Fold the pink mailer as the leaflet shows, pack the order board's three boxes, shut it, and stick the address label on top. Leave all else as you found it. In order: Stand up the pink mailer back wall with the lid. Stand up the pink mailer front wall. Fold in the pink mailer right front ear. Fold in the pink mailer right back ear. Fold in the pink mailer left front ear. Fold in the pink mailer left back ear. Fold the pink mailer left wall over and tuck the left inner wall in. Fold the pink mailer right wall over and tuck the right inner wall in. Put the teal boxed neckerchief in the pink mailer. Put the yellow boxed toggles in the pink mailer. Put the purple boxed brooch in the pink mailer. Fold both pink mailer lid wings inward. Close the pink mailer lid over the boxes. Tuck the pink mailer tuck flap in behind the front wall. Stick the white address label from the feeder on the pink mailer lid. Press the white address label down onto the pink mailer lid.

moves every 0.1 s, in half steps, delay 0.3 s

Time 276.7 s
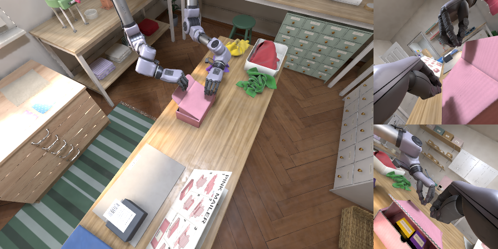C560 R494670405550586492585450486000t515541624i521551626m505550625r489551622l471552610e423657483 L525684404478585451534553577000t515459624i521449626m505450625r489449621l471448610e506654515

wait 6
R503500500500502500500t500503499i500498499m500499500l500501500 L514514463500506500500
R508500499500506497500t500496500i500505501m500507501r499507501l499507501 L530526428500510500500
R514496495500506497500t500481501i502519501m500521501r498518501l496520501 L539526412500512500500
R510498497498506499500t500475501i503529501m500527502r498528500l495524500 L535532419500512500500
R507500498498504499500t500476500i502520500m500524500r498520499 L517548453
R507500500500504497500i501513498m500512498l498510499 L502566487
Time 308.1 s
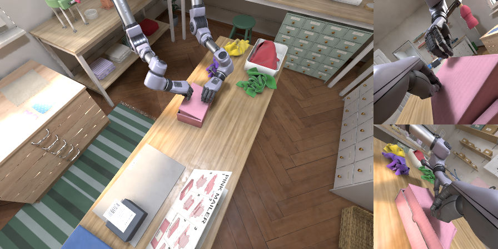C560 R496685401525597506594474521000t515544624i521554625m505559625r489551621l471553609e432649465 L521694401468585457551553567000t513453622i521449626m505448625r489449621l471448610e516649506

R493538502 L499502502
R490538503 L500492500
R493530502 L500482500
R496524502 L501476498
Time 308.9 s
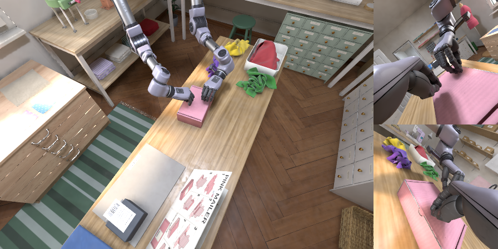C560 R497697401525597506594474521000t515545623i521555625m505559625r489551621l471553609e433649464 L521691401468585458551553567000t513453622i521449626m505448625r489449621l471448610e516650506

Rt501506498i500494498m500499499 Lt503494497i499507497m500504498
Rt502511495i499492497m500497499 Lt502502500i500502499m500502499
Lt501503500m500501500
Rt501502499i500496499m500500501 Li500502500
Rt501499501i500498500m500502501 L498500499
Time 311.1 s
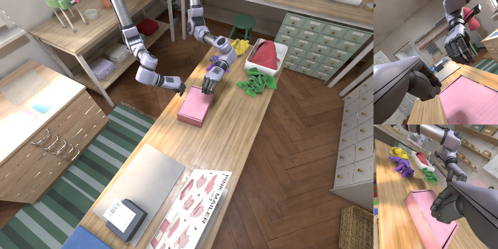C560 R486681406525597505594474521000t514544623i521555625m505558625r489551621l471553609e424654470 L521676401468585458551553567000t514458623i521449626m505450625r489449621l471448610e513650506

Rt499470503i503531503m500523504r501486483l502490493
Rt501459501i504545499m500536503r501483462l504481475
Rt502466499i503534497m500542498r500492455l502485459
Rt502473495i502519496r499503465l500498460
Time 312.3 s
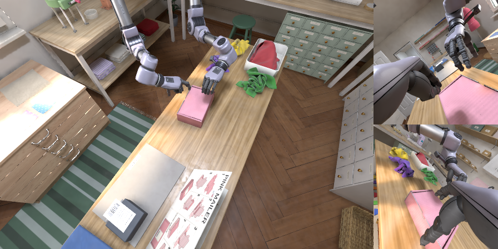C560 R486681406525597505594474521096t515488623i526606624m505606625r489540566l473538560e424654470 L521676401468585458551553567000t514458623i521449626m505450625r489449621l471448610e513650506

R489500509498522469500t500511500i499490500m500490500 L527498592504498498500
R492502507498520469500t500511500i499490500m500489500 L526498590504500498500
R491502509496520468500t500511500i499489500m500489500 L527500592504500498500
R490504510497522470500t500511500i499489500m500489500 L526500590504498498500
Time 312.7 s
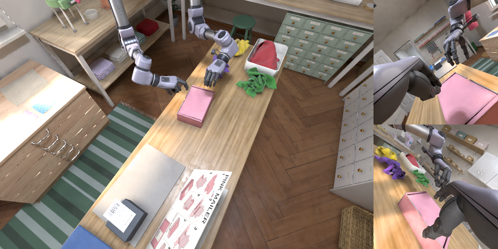C560 R484681407542591500591458509078t515501624i525592626m505596625r489540566l473538560e414657476 L526676417470586459551551569000t514458623i521449626m505450625r489449621l471448610e514656520

R491502509498522469500t500510500i499489500m500489500 L527500592504498498500
R491502509498520469500t500509500i500495500m500489500 L526500590504498498500
R491504509497522470500t500502500i500495500m500495500 L527500592
R491504509497522470500t500503500i500496500m500495500 L527500592503498500500
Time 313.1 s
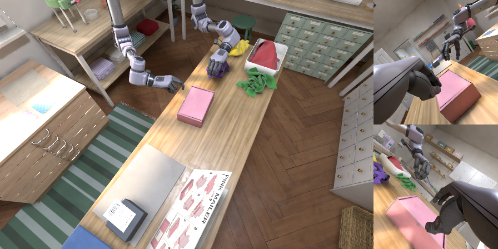C560 R483681409561579490579439496051t515515625i523579626m505582626r489540566l473538560e402659485 L531676437472588461551548571000t514458623i521449626m505450625r489449621l471448610e521659540

R495504511496522468500t500500499i500498500m500499500 L529500593504498498500
R494504508498522469500t500506499i500497499m500496499r500500499l500500499 L528500590
R494504505499516477500t500502500i500499500m500498500r500500501l500500499 L527500592504500498500
R498500503498508489500t500502500i500497500m500498500r500499500 L527500592504498498500
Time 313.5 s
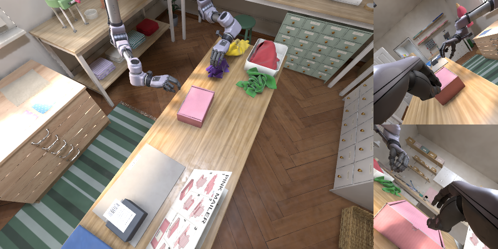C560 R482681410574563478562423486036t515521625i523571626m505573626r489540566l473538560e394659493 L537676457474589463551546573000t514458623i521449626m505450625r489449621l471448610e534653565

Rt500507499i500496499m500496499r500500498l500500498 L520500567t501499499
Rt500499500i500501500m500499500r500501500l500500501 L511500533
Ri500502500m500501500r500500501 L501500506500500500500
Rt500496501
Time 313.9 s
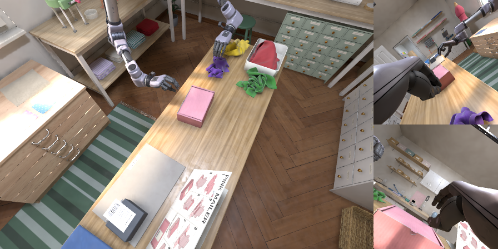C560 R481681411580550467546413481029t515525624i522568625m505569625r489540566l473538559e391658496 L544676479476591465550542575000t514458623i521449626m505450625r489449621l471448610e560625592

hold
L503500500
hold
R500498500 L501500498
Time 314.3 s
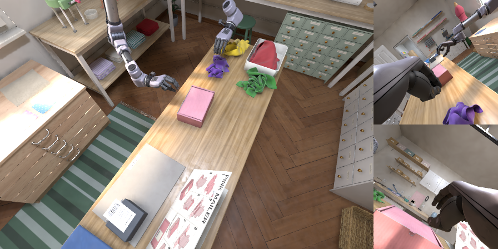C560 R481681411580550467546413481030t515525624i522569625m505569625r489540566l473538560e391658496 L544676481476591465550543575000t514458623i521449626m505450625r489449621l471448610e561622593

R502498501 L503500500
R502500501
hold
hold
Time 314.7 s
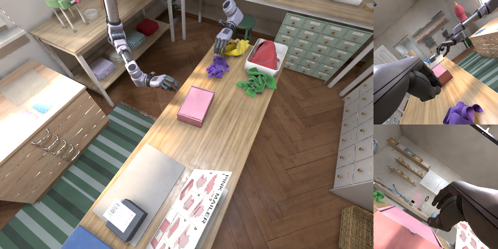C560 R481681411580550467546413481030t515524624i522569625m505570625r489540566l473538560e391658496 L544676481476591465550542575000t514458623i521449626m505450625r489449621l471448610e561622593

B500499500
B502497500
B505492500
B509485501
B512478501
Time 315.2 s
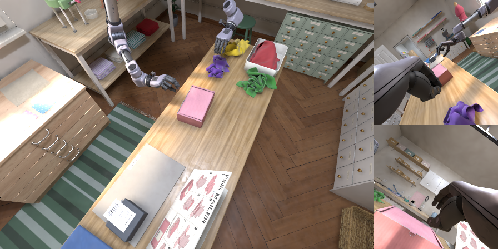C560 R481681411580550467546413481030t515524624i522569625m505570625r489540566l473538560e391658496 L545676481476591465550542575000t514458623i521449626m505450625r489449621l471448610e562622593

B515473501
B518468501
B521463501
Lt501498500 B525458501
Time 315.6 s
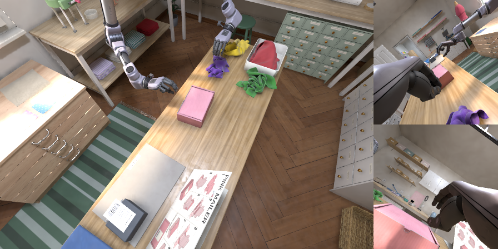C560 R478681406580550468546413481030t515524624i522569625m505570625r489540566l473538560e387658491 L541676475476591465550542575000t514458623i521449626m505450625r489449621l471448610e558622587

B527454501
B529450501
B531446502
B532443502
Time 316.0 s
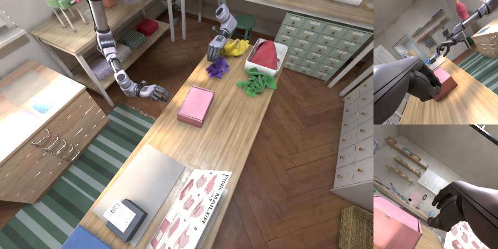C560 R468681391580550468546413481030t515524624i522569625m505570625r489540566l473538560e377658475 L531676461476591465550542575000t514458623i521449626m505450625r489449621l471448610e547622572

B534439502
B535439501
B535439501
B536437502
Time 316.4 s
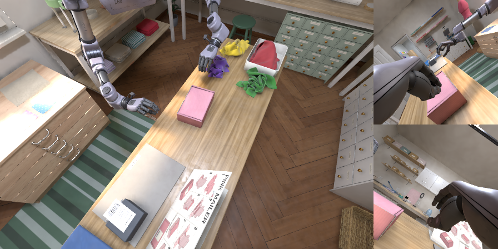C560 R454681369581550468546413482030t515524624i522569625m505570625r489540566l473538560e362658453 L517676439477591465550542576000t514458623i521449626m505450625r489449621l471448610e532622551

B536438502
B537437502
B535440502
B534441502
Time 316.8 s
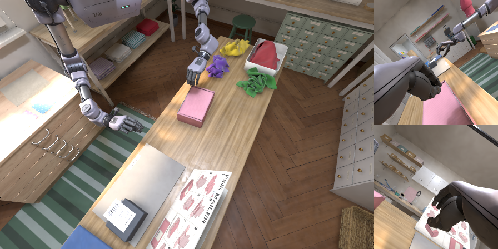C560 R437681343581550469547413482030t515524624i522569625m505570625r489540566l473538560e346658427 L499676413477591464549542576000t514458623i521449626m505450625r489449621l471448610e515622526

B533442502
B531445501
B529449501
B527454501
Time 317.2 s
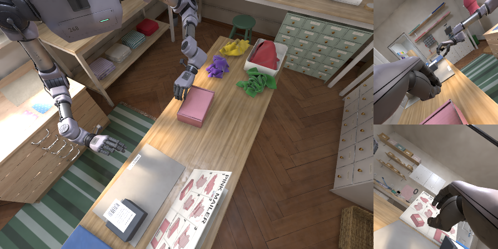C560 R421681317581550469547413482030t515524624i522569625m505570625r489540566l473538560e329658401 L483676388477591464549542576000t514458623i521449626m505450625r489449621l471448610e498622500

B524458501
B521463501
B519467501
B515473501
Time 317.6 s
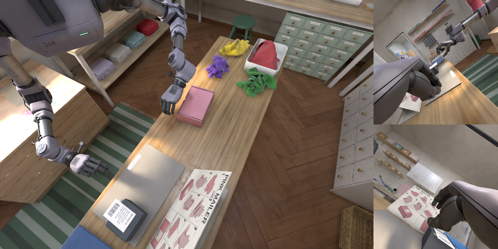C560 R407681296581550469547413482030t515524624i522569625m505570625r489540566l473538560e315658379 L469676367477591464549542576000t514458623i521449626m505450625r489449621l471448610e483622479

B512479501
B508486501
B505492500
Li500501499
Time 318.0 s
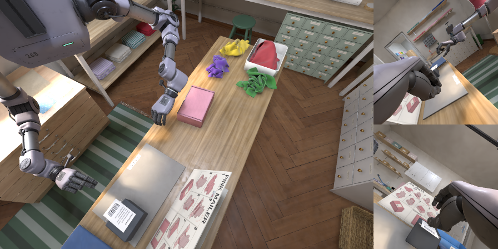C560 R398681281581550470547413483030t515524624i522569625m505570625r489540566l473538560e306658365 L460676353477591464548542577000t514458623i521449626m505450625r489449621l471448610e474622465

hold
Li500501500
Li500502500
hold
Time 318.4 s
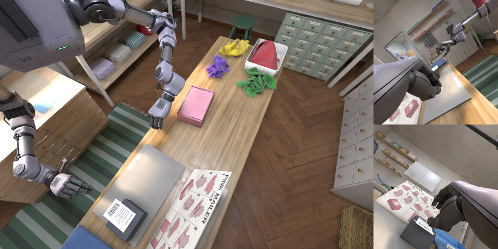C560 R396681277581550470547413483030t515524624i522569625m505570625r489540566l473538560e304658361 L457676349477591464548542577000t514458623i521449625m505450625r489449621l471448610e471622461

hold
hold
R515528483498500493500
R528554466495500486500
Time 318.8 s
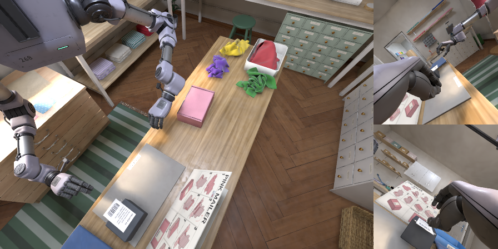C560 R396681278581550470547413483030t515524624i522569625m505570625r489540566l473538560e304658361 L458676349477591464548542577000t514458623i521448626m505450625r489449621l471448610e472622462

R532560456493500482500
R532558459495502484500
R540544462497502490500
R550528465
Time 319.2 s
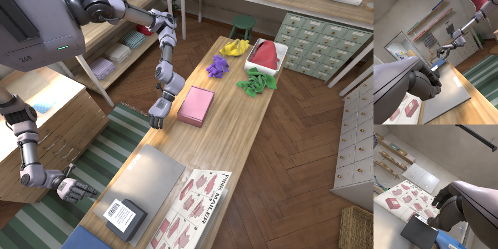C560 R400688273584544469541410485030t515524624i522569625m505570625r489540566l473538560e308659355 L458676349477591464548542577000t514458623i521448626m505450625r489449621l471448610e471622462

R548516468
R540510475
R526506484
R514502491
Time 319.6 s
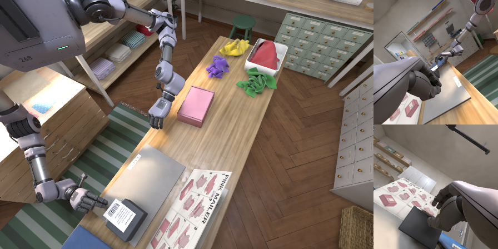C560 R411696264587537467534407487030t515524624i522569625m505570625r489540566l473538560e324656336 L458676349477591464548542577000t514458623i521448626m505450625r489449621l471448610e471622462

R506502495
R501502498500500500500
R500500500
hold
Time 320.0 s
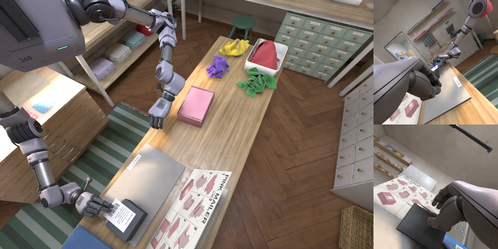C560 R414697262587538467535407487030t515524624i522569625m505570625r489540566l473538560e328654332 L458676349477591464548542577000t514458623i521448626m505450625r489449621l471448610e471622462

Rt500503500i500499500m500499500
Rt500506500i500496500m500495500
hold
Rt500505500i500496500m500495500
Rt500504500i500496500m500495500
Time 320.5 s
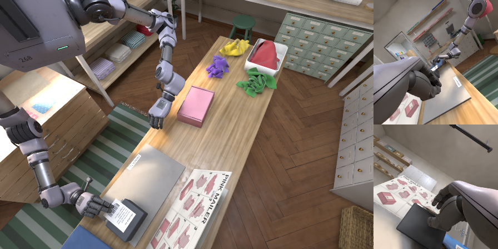C560 R415697262587537467535407487026t515527625i522568625m505568625r489540566l473538560e328654332 L458676349477591464548542577000t514458623i521448626m505450625r489449621l471448610e472622462

Rt500504500i500496500m500495500 Li500503499
Rt500504500i500496500m500495500
Rt500505500i500496500m500495500
Rt500505500i500496500m500495500
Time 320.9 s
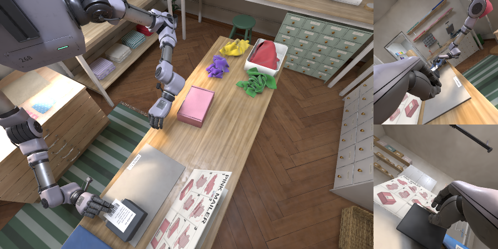C560 R415697262587537467535407487016t515532625i522563625m505562625r489540566l473538560e328654332 L458676349477591464548542577000t514458623i521448626m505450625r489449621l471448610e472622462

Rt500505500i500495500m500495500
Rt500505500i500495500m500495500
Rt500505500i500495500m500495500
Rt500501500i500495500m500500499 Li500502499
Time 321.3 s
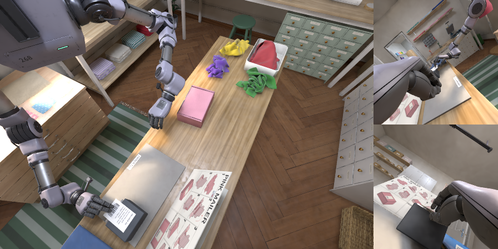C560 R415697262587537467535407487003t515538625i521558625m505555625r489540566l473538560e328654332 L458676349477591464548542577000t514458623i521449626m505450625r489449621l471448610e472622462

Rt500505498i500499499m500498498r500500499
Rt501509496i500498498m500496497r500500498l500500498
Rt501512496i500497498m500494498r500500497
Rt501510497i500496498r500500497l500500497
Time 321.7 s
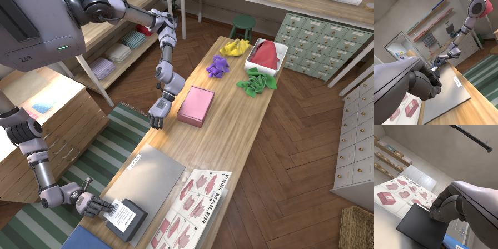C560 R415697262587537467535407487000t515539625i521554626m505554626r489540566l473538560e328654332 L458676349477591464548542577000t514458623i521449626m505450625r489449621l471448610e472622462

Rt501509497r500500497
Rr500500497l500500498
Rm500494497r500500497l500500498
Rr500500497l500500498
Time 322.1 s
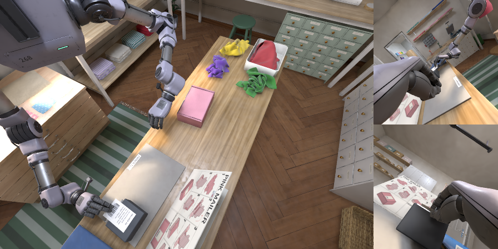C560 R415697262587537467535407487000t515542624i521554625m505554625r489540563l473538557e328654331 L458676349477591464548542577000t514458623i521449626m505450625r489449621l471448610e472622462

hold
Rr500501497l500501498
hold
hold
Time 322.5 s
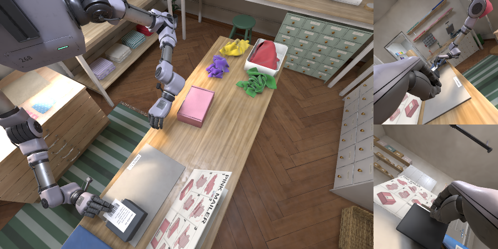C560 R415697262587537467535407487000t515542624i521554624m505553625r489540559l473538555e328654332 L458676349477591464548542577000t514458623i521449626m505450625r489449621l471448610e472622462

Rr500501499l500501498
hold
hold
Rr500502499l500501499
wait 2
R494498505
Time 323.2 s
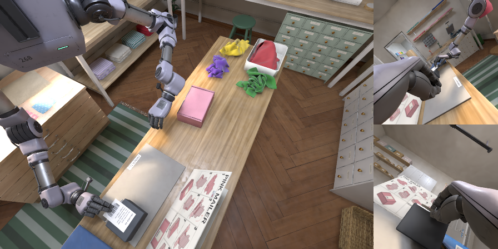C560 R415697262587537467535407487000t515542624i521554624m505553625r488543556l472540551e328654332 L458676349477591464548542577000t514458623i521449626m505450625r489449621l471448610e472622462

R486494509
R469486519
R454476529
R449458532
R448438534
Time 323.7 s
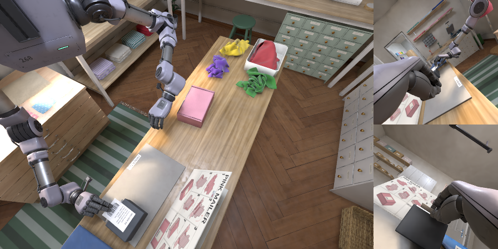C560 R412695263587538467535407487000t515542624i521554624m505553625r488543555l472540551e324656336 L458675349477591464548542577000t514458623i521449626m505450625r489449621l471448610e472622462

R455426531
R466424522
R486430509
R496446502
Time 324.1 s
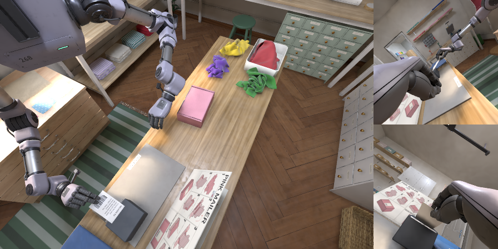C560 R402685270586538467536408486000t515542624i521554625m505552625r488543555l472540551e313658347 L458676349477591464548542577000t514458623i521449626m505450625r489449621l471448610e472622462

R500472500
R500492500
hold
hold
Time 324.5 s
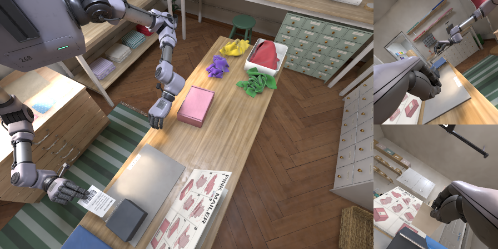C560 R399672272587538467535407487000t515542624i521554625m505552625r488543555l472540551e305658354 L458676349477591464548542577000t514458623i521449626m505450625r489449621l471448610e472622462

R539500491 L494500461499500502500
R569498486500498500500 L489500423496502502500
R555496486 L486498401496502502500
R518498496 L488498407496502502500
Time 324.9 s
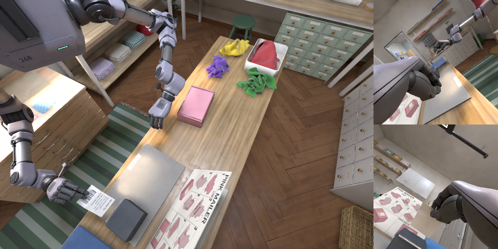C560 R401672272587538467535407486000t515542624i521554625m505552625r488543555l472540551e308659354 L457676347477590464548543576000t514458623i521449626m505450625r489449621l471448610e468628459

L483500411498502503500
R499500502 L486500408496502502500
L490498406496502502500
L488500407496502502500
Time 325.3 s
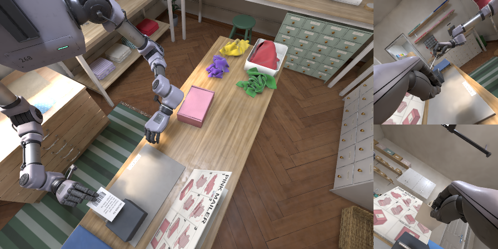C560 R409672270587538468535407487000t515542624i521554625m505552625r488543555l472540551e315659352 L455676329474589462549546574000t514458623i521449626m505450625r489449621l471448610e454647442

L487500409496502502500
L486500408496502502500
L487498409497502500500
L488498407497502500500
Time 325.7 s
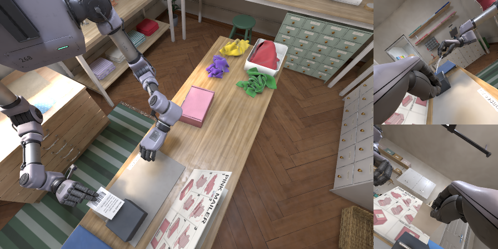C560 R409672270587538468535407487000t515542624i521554625m505552625r488543555l472540551e315659353 L452676308472587460549549572000t514458623i521449626m505450625r489449621l471448610e442657416

L487500409496502502500
L487500409496502502500
L489498410496500502500
L489498410494500501500
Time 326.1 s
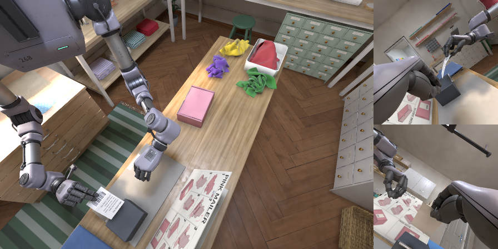C560 R409672270587538467535407487000t515542624i521554625m505552625r488543555l472540551e315659353 L449675288469586459550551570000t514458623i521449626m505450625r489449621l471448610e436656394

L488500407494502501500
L487500409496502502500
L488498407496502502500
L490498416496500502500
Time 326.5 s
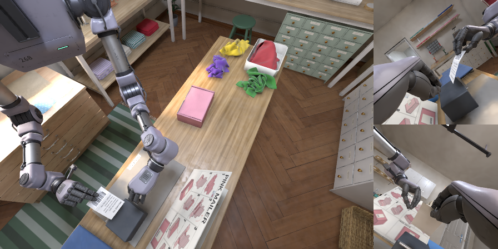C560 R409672270587538467535407487000t515542624i521554625m505552625r488543555l472540551e315659353 L446675268467584456550555567000t514458623i521449626m505450625r489449621l471448610e435649375

L493498448
hold
Li500503499
hold
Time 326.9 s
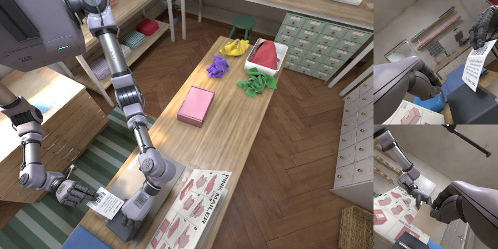C560 R409672270587537467535407487000t515542624i521554625m505552625r488543555l472540551e315659353 L443675250465582455550557565000t514458623i521449626m505450625r489449621l471448610e438636358

hold
hold
B499502500
B496506501
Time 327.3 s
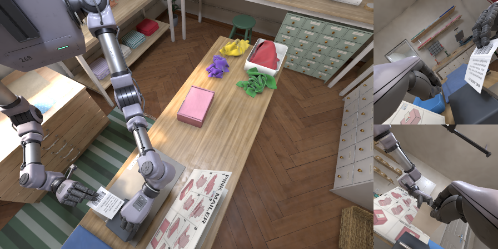C560 R409672270587538468535407487000t515542624i521554625m505552625r488543555l472540551e315659353 L443675249465582454549557565000t514458623i521449626m505450625r489449621l471448610e439635356

B492512503
B488519505
B484526506
B480532507
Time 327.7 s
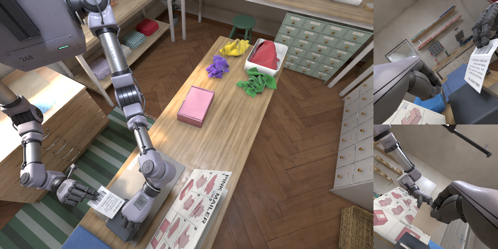C560 R410672271587538468535407487000t515542624i521554625m505552625r488543555l472540551e316659353 L444675251465582454549558565000t514458623i521449626m505450625r489449621l471448610e439635357

B477538508
L500502503 B474542509
B471547510
B469550511
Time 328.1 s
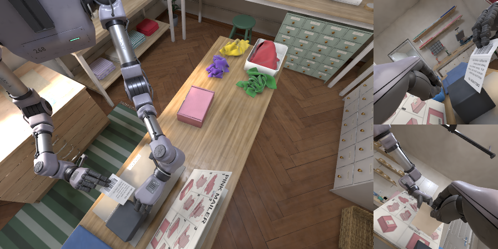C560 R419672284588538470535407488000t515542624i521554625m505552625r488543555l472540551e323659363 L454675265466582454548557566000t514458623i521449626m505450625r489449621l471448610e446635369

B466554512
B464557513
B463558513
B463559513
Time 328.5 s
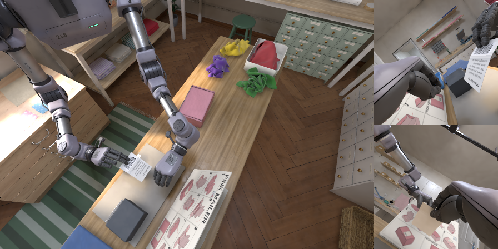C560 R435672307588538472536407489000t515542624i521554625m505552625r488543555l472540551e336659382 L470675288468582453546557568000t514458623i521449626m505450625r489449621l471448610e459635391

B462561513
B462561513
Li500502499 B462561513
Rt502508497 B464558513
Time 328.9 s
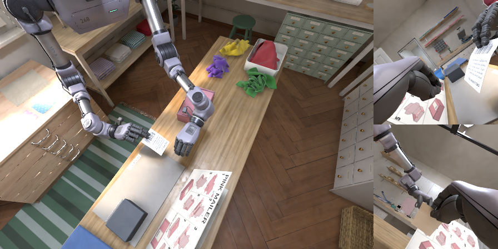C560 R453672336589538476536407490000t515542624i521554625m505552625r488543555l472540551e351659407 L489675319470582451543557570000t514458623i521449626m505450625r489449621l471448610e474635421

B465555513
B467552512
B469549511
B472545510
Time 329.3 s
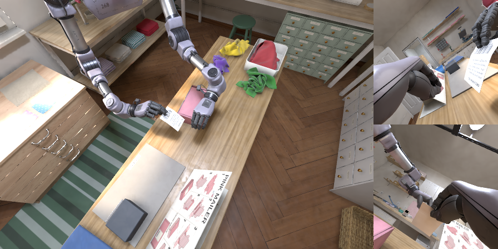C560 R471672367590538479537407492000t515542624i521554625m505552625r488543555l472540551e366659433 L508675351472582450540557571000t514458623i521448625m505450625r489449621l471448610e488635452

B475541509
B478535507
B482529506
B486523505
